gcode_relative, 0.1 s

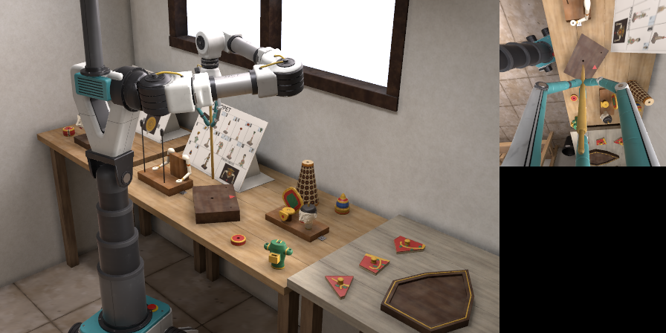R 345 -167 347, -1 1 -100, 63 -78 -1, 6, tips 0 -9 200, 8 4 199, -8 4 199. Base. Camera -1299 -1363 1104, 77 48 -42, 53 -85 0

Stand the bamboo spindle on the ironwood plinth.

G91 G1 X-0.2 Y-0.9 Z-15.0 A0.0 B0.0 C0.0 S0.0
